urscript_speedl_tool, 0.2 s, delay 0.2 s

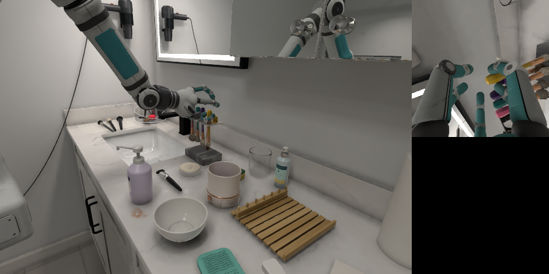R 17 180 823, 77 24 59, -64 34 69, 57, tips 0 -36 147, 34 -11 147, 22 31 147, -21 28 146, -33 -11 147. Base. Camera 415, 1 34 94, 100 -2 0

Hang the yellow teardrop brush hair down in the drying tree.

speedl(in_tool([-0.031, -0.020, -0.148, -0.03, 0.22, 0.01]), a=5)
rq_move(164)
set_thumb([0.000, 0.000, 0.000])
set_index([0.000, 0.000, 0.000])
set_middle([0.000, -0.007, 0.000])
set_ring([0.000, 0.000, 0.000])
set_little([0.000, 0.000, 0.000])
set_base([0.000, 0.000, 0.00])
